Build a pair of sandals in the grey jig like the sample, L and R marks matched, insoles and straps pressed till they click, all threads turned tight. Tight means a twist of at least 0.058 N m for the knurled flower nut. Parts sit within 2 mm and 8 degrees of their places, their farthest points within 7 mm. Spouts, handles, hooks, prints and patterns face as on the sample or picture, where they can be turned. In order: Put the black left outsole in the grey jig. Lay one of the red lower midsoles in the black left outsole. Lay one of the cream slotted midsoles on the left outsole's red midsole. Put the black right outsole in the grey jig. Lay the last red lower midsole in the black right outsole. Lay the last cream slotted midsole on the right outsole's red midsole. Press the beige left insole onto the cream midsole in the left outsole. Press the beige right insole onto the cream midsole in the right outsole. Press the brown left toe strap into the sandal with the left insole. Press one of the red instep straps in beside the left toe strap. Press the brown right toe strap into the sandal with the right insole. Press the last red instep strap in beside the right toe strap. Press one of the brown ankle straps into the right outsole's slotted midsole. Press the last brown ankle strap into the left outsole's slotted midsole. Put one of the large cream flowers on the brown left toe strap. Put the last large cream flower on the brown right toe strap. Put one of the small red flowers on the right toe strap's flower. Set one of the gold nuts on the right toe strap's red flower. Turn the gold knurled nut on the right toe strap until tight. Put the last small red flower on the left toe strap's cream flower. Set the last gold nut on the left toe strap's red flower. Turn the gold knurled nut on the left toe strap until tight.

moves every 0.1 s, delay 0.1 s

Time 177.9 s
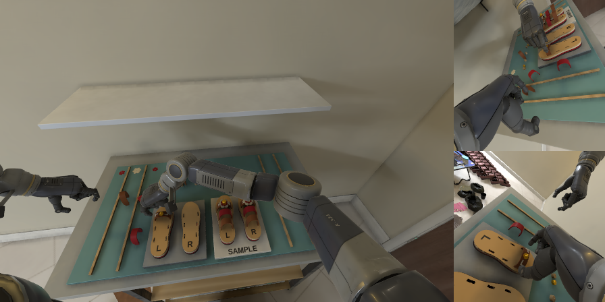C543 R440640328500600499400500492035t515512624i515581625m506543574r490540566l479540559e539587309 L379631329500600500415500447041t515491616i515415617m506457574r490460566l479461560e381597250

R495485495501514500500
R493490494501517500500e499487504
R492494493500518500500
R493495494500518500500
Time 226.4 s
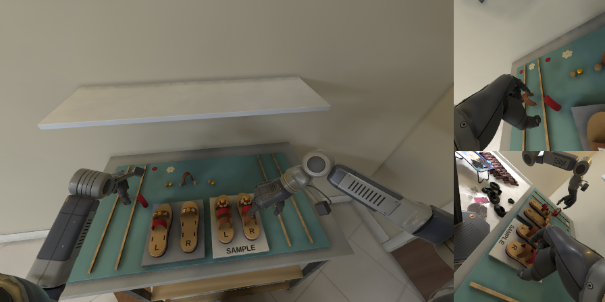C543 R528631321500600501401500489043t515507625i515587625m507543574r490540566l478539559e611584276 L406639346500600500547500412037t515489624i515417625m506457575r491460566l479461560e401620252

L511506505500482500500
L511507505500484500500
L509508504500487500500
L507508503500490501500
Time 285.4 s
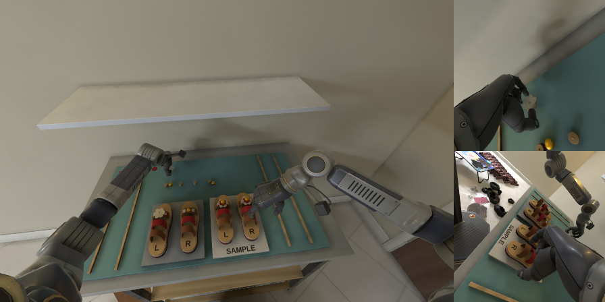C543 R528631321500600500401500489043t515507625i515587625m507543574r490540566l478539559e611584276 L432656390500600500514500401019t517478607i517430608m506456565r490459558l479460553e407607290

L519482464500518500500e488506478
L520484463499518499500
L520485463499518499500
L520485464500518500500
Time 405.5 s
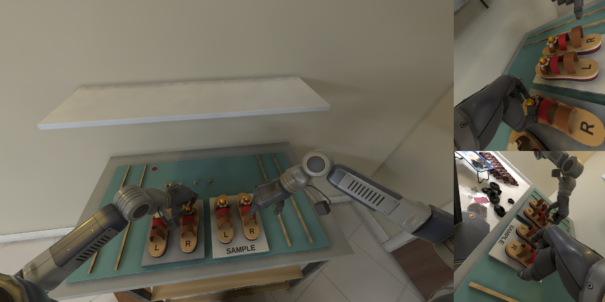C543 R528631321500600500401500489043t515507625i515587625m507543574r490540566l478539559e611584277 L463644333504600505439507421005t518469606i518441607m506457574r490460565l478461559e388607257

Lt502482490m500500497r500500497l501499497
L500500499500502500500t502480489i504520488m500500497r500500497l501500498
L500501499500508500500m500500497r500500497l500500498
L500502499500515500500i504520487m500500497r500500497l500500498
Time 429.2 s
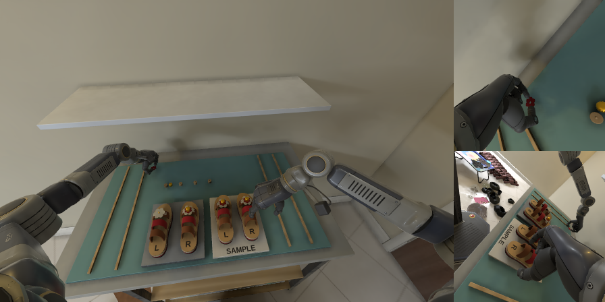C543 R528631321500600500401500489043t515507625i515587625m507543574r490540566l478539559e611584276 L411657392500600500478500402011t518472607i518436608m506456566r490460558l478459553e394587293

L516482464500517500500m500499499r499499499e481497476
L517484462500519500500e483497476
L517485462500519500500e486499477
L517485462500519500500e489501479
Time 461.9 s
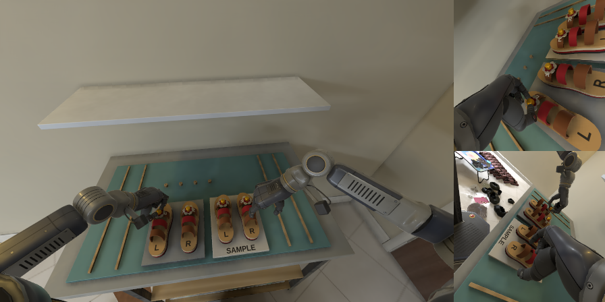C543 R528631321500600501401500489043t515507625i515587625m507543574r490540566l478539559e611584277 L438644330500600500451500413004t517468608i518441609m506457574r490459566l478461560e375586247

L500500499500530501500t501494496i501505496m500500497r500500497
L501500500500536500500m500500497l501500497
L501499500500541500500t500494498i501506497m500500497r500500497
L502498500500546500500m500500497r500500497l500500498
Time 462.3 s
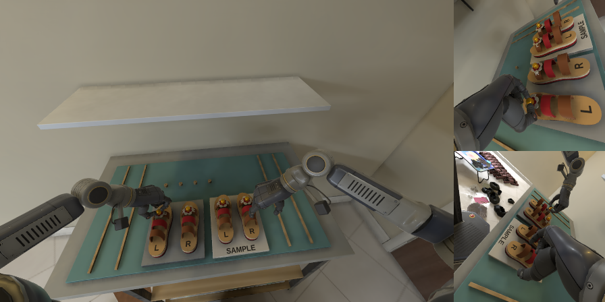C543 R528631321500600501401500489043t515507625i515587625m507543574r490540566l478539559e611584277 L438644330499600499417499444003t518467606i518441607m506457571r490459563l479460557e373579253

L502498499500550499500m500500497r500500497l500500498
L502499499500554499500m500500497r500500497l500500498e513503547
L503499498500556499500
L502499498500556500500m500500497r500499497l500499498e520491552
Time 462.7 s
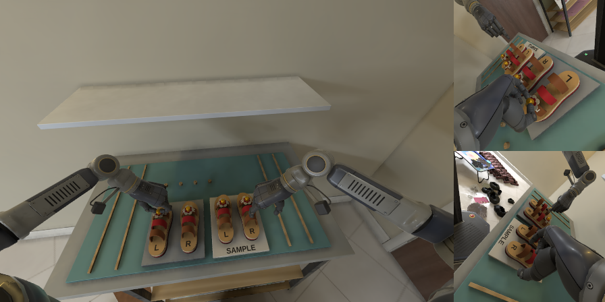C543 R528631321500600501401500489043t515507625i515587625m507543574r490540566l478539559e611584277 L439644330500600500401500517003t518466606i518441608m506457567r490460559l479460554e377582268

L501499498500550500500t500496498i501504498m500500499r500500499l500500499
L501499498500536500500t500499500i500501500m500500501r500500501l500500501
L501499498500518500500t500501500i500499500
L500499498500499501500t500503500i500497499e500497501
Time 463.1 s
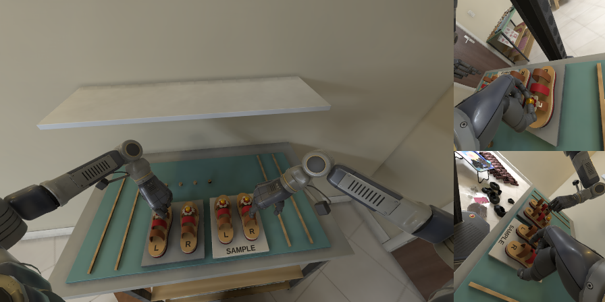C543 R528631321500600500401500489043t515507625i515587625m507543574r490540566l478539559e611584276 L439644329500600500430500572004t518467607i518440608m506457566r491459559l478460554e385579286

L499500499501480501500i500498499e491500486
L498500499501461500500
L498500499500449500500t500499500m500500502r500500501l500500501e480509456
L499499500500445500500t500499500i500499501m500500504r500500502l501501502
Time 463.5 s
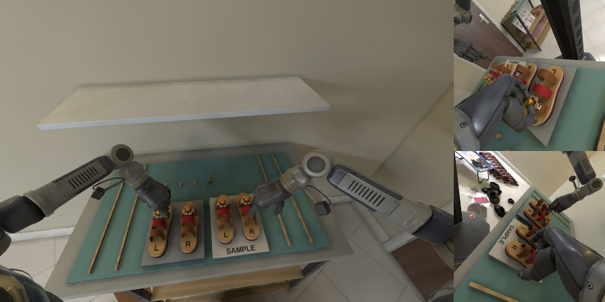C543 R528631321500600500401500489043t515507625i515587625m507543574r490540566l478539559e611584276 L439644329499600500408499540008t518470606i518438607m506457567r490459559l478460554e382580280

L499499500500446500500e485503452
L499499500501448500500r500500502l500500502
L499499499500451500500m500500501r500500502e491492465
L500499498500456500500m500500501
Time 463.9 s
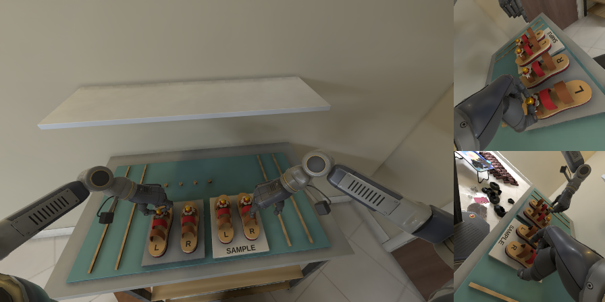C543 R528631321500600501401500489043t515507625i515587625m507543574r490540566l478539559e611584277 L438644330499600500407499463007t518469607i518437608m506457571r491459562l479461557e375581260

L499499498500461500500m500500501r500500502l500500501e497498479
L500499499501464499500t500496500i500505500m500500503r499500503l501500502
L500499500501470499500t499495500
L500499499500479500500t500496500i500503500
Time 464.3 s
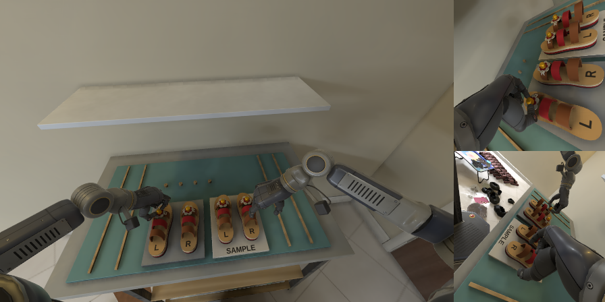C543 R528631321500600501401500489043t515507625i515587625m507543574r490540566l478539559e611584277 L438644330500600500442500419005t518467607i518439609m506457573r490460565l479461559e373581250

L500499499500496501500t500500499i500502498
L500500500500512500500t501497498i501504497m500500498r500500498l500500499
L500501500500525500500t501495496i501507496m500500497r500500497l500500497
L500500500500533500500i501506497m500500497
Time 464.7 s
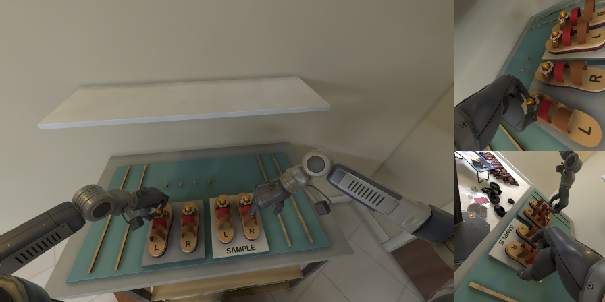C543 R528631321500600501401500489043t515507625i515587625m507543574r490540566l478539559e611584277 L438644330500600499441499420004t517467606i518440608m507457573r490460565l479461559e374581249

L501499500500538500500t501495497i501506497m500500497r500500497l501500497
L502499500500543500500t500495498m500500497r500500497
L503498499500548499500m500500497l501499498
L502498498500553499500m500500497r500499497l500500498
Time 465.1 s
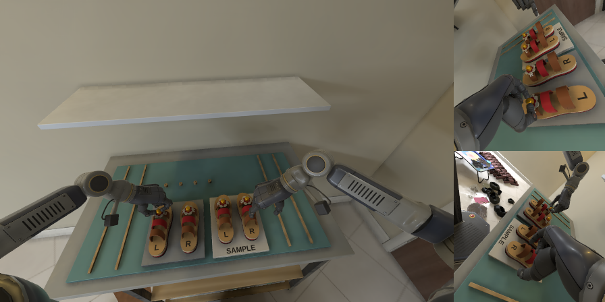C543 R528631321500600501401500489043t515507625i515587625m507543574r490540566l478539559e611584277 L438644330499600499406499467003t518466606i518440607m507457569r490460561l479460555e374579258

L502499498501555500500e515500549
L502499498501556500500m500500497r500499497l500500498
L502499498500555500500t500496498i501504498e523491553
L502499498500543500500t500498499i500502499m500500499r500500499l501500500
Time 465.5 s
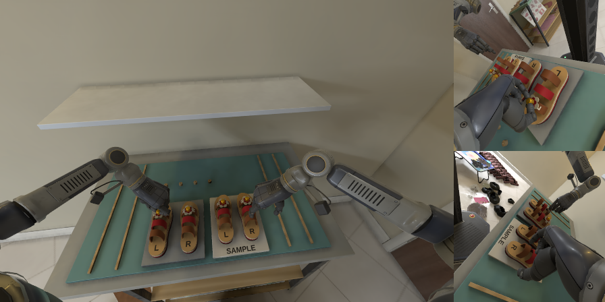C543 R528631321500600501401500489043t515507625i515587625m507543574r490540566l478539559e611584276 L439644330500600500411500546003t518466606i518440607m507457565r490459558l478460553e380580277

L501499498500529500500t500501500i500499500m500500502r500500502l500500501
L500499498500515500500t500502500i500498500
Lt500502500r500500501
hold
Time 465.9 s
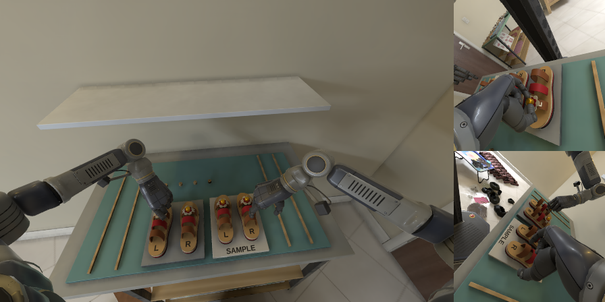C543 R528631321500600501401500489043t515507625i515587625m507543574r490540566l478539559e611584276 L439644329500600500434500576006t518468606i518438608m507457566r490459559l478460553e386578288

hold
L500500500500492501500i500499500m500500503r500500502l501501502
L499499500500481501500m500500505r500500504l501502503e492501488
L499499499500465500500m500500505
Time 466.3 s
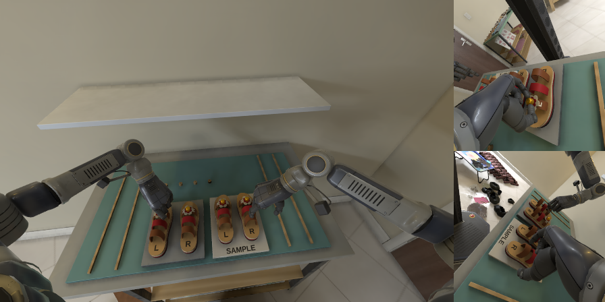C543 R528631321500600500401500489043t515507625i515587625m507543574r490540566l478539559e611584276 L439644330499600500428500570007t518469606i518437608m507457568r490459560l479461555e386578288

L498500499500452500500r500500502l500500502e479506458
L498499500501446500500m500500502r500500502
L498499500501445500500l500500501e483503450
L499499499500447499500l500500501
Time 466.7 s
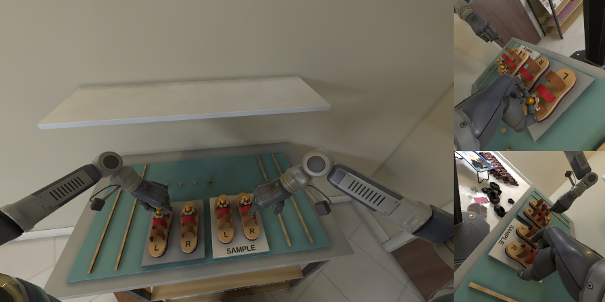C543 R528631321500600501401500489043t515507625i515587625m507543574r490540566l478539559e611584277 L439644330499600500400499506007t518469606i518437608m507457573r490459564l479461557e378580272

L499499499500450500500r500501501l500500501e490492463
L499500499500455500500
L500500498500459500500e495491480
L501499498500462500500t500498500i500503500m500500501r500500501l501499501e502515480
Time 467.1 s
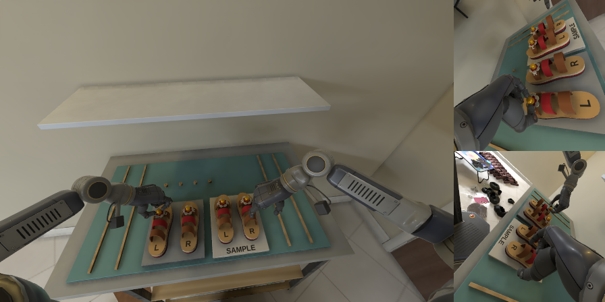C543 R528631321500600500401500489043t515507625i515587625m507543574r490540566l478539559e611584277 L438644330499600499421499439007t518469606i518437608m507457573r490460565l478462558e373577255

L500498499501468500500t499495500i500505500
L499498500501475500500i500505500
L500499500500492500500t500500499i500501499
L500500500500509500500t501498498i501503498m500500499r500500499l500500499
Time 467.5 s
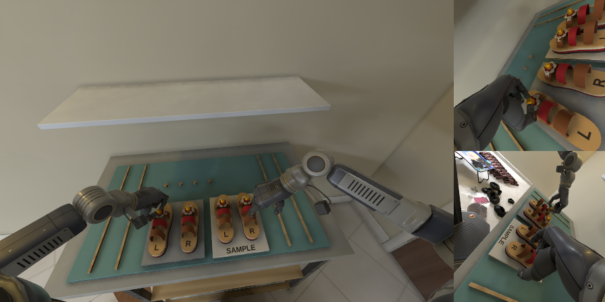C543 R528631321500600501401500489043t515507625i515587625m507543574r490540566l478539559e611584277 L438643330500600500452500412004t517467607i518440609m507457574r490460566l479461559e374584248

L500501500500524500500t501495497i501505497m500500497r500500497l500500497e495482512
L500500500500534500500
L501499500500538500500t501494498i501506497m500500497r500500497l501500497
L501499499500543500500m500500497r500500497
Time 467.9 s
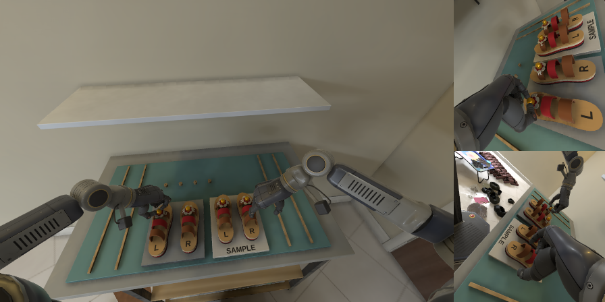C543 R528631321500600500401500489043t515507625i515587625m507543574r490540566l478539559e611584277 L438644330499600499423499437003t518466605i518440607m507457571r490460563l479461556e373579252

L502500499500548500500m500500497r500500497l500499498
L503500499501552499500t500495498m500500497r500500497l500500498e511506541
L503499498500555499500
L502499497500556500500m500500497r500499497l500499498e519494554
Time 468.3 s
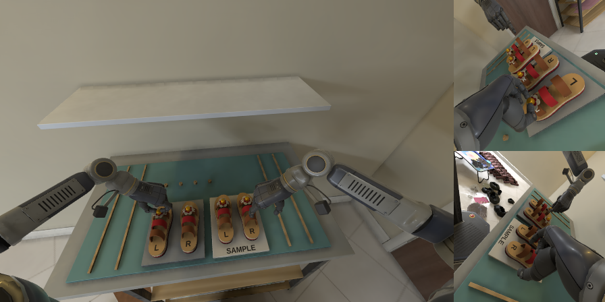C543 R528631321500600501401500489043t515507625i515587625m507543574r490540566l478539559e611584277 L439644330500600500400500504002t518466606i518440607m507457567r491460559l479460554e376581265

L502500497500555500500i501505498r500500498l500500498
L501499497500545500500t500498499i500502499m500500499r499500500l500500499e521492542
L500499497500530500500t500501500i500499500m500500502r500501502l500501501
L500500498501510500500t500502500i500498500
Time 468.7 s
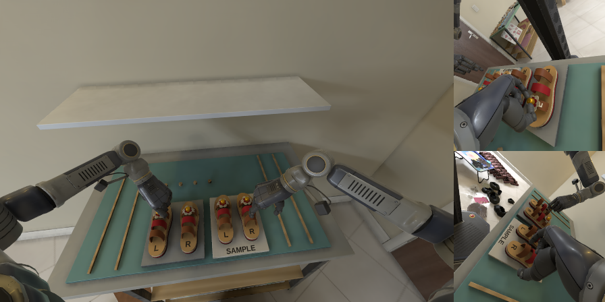C543 R528631321500600500401500489043t515507625i515587625m507543574r490540566l478539559e611584276 L439644329500600500428500569003t517466606i518440608m507457565r490460558l479460552e384579285

L500500499501492501500
L499499499500472501500i500499500e488504479
L498500500500455500500
L498500500500446500500e479507452
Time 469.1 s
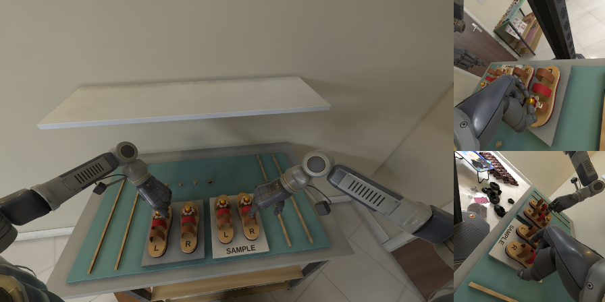C543 R528631321500600500401500489043t515507625i515587625m507543574r490540566l478539559e611584276 L439644330499600500414499551006t517468606i518438608m507457567r491461559l478461553e383579283

L499499499500444500500
L499499499501447500500e485500451
L499499499501450500500
L499499499500453500500e492489470
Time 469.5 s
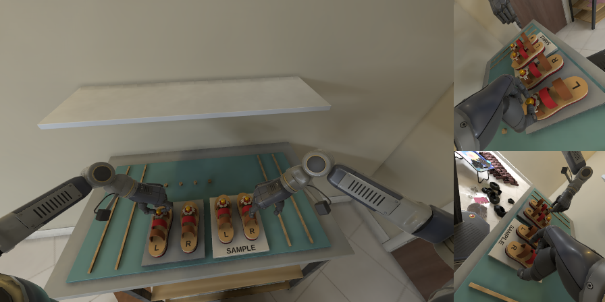C543 R528631321500600501401500489043t515507625i515587625m507543574r490540566l478539559e611584277 L438644330499600500404499473006t517468606i518438608m507457567r491461559l478461553e376581263

L500499499500456500500e496496476
L500499498500459500500i500501500m500500504r500500503l500500503e503517476
L500499499501465499500t500495500i500505500m499500507r499499507l500500506
L499498500501473500500t500500501
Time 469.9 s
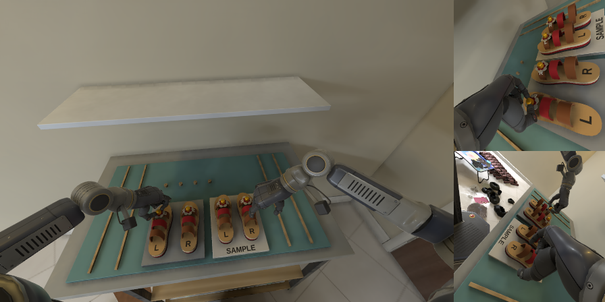C543 R528631321500600500401500489043t515507625i515587625m507543574r490540566l478539559e611584277 L438644330499600499438499421006t517468606i518438608m507457569r491461561l478461555e374582250

L500499500500489500500i500500499
L500500500500506500500t501497498i501502498m500499500r500499500
L500501499500522501500t501494496i501504497m500500497r500500497l501500498
L501500500500533501500t501493497i501505498e495482518
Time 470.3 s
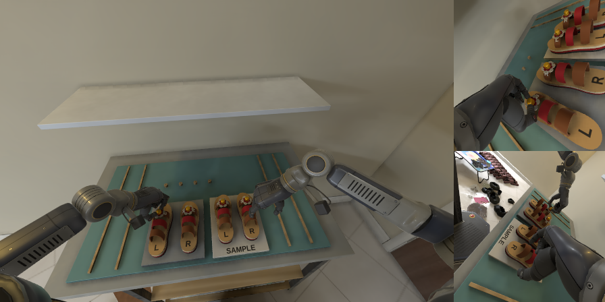C543 R528631321500600501401500489043t515507625i515587625m507543574r490540566l478539559e611584277 L438644330500600499444499417004t518467606i518440607m506457573r490459566l478461559e375585248

L501499500500538500500t501495498m500500497r500500497l501499497
L501499500500543499500i501506498m500500497r500500497
L502499499500548499500t500495498m500500497l501500498
L503499499500552499500m500500497r500500497l500500498e510504543
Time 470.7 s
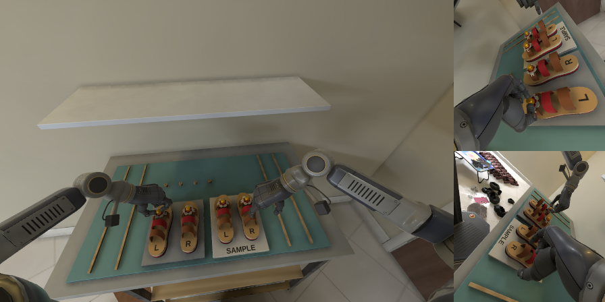C543 R528631321500600501401500489043t515507625i515587625m507543574r490540566l478539559e611584277 L438644330499600499407499463003t518466606i519440608m506457569r490460562l479460556e374581256

L503500498500555500500
L502500498501556500500i501506497m501500497r500499497l500500498e518493554
L502500498500556500500
L501499498500546500500t500498499i500503499m500500499r500500499
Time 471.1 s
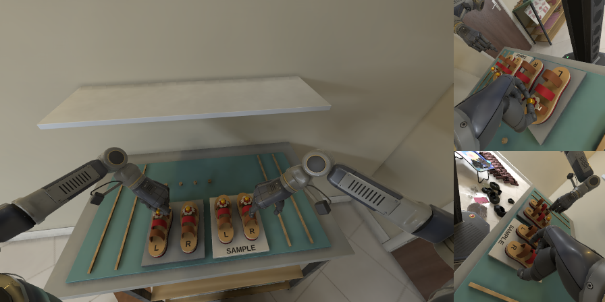C543 R528631321500600501401500489043t515507625i515587625m507543574r490540566l478539559e611584276 L439644330500600500410500543003t518466606i519440608m507457565r490459559l479460553e380581276

L500499498500531500500t500501500i500499500m499500502r500501501l500500501e515493527
L500499498500512500500t500502500i500498500
L499500498500494500500t500502500i500498500r500500501
L499500499500474500500
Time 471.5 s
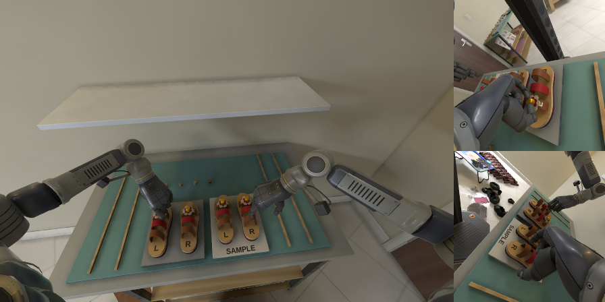C543 R528631321500600501401500489043t515507625i515587625m507543574r490540566l478539559e611584276 L439644329500600500430500572006t518468606i518439608m506457567r490460559l478460554e386579288

L499500500500456501500e481507463
L499499500501447501500i500499500m500500501r500500501l500500501
L498499499501445500500m500500504r500500503l500500502e481505448
L498499499501446499500m500500505r500500504
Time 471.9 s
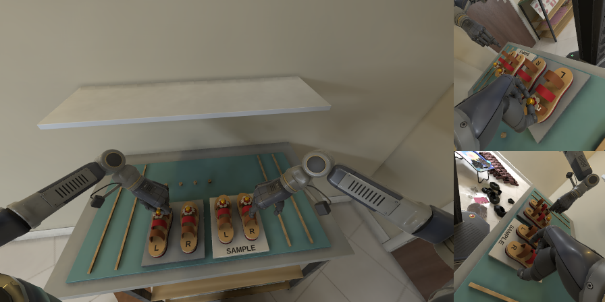C543 R528631321500600500401500489043t515507625i515587625m507543574r490540566l478539559e611584276 L439644330499600500401499515007t518469606i518437608m506457567r490460560l478460554e379581274

L499499499500449500500m500500505l500500502e489497458
L500499499500453500500r500500502
L500500499500458500500m500500502r500500502l500500502
L500499499500461500500r500500502e499503481
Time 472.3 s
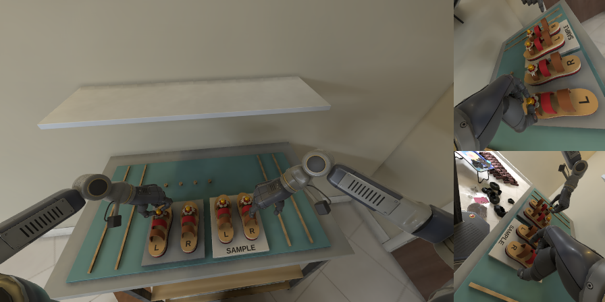C543 R528631321500600500401500489043t515507625i515587625m507543574r490540566l478539559e611584277 L438644330499600500417499444007t518469606i518437608m506457573r490460564l478460557e374580255

L500499499501465499500t500495500i500505500r500500502l501501502
L500498499501472499500m500499501l501501502
L500499499500481500500t500501500i500505500
L500500500500490501500t500500499i500502498
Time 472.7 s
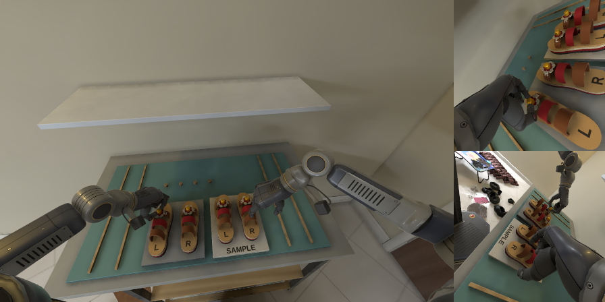C543 R528631321500600501401500489043t515507625i515587625m507543574r490540566l478539559e611584277 L438643330500600500451500413004t517467607i518439609m506457574r490460566l479461559e374584248

Lt501497498i501504497m500500498r500500498l500500498
L500499499500500500500t501493497i501505497m500500497r500500497l501500497
Lm500500497r500500497
Lt501493498i501505498m500500497r500500497l501499497
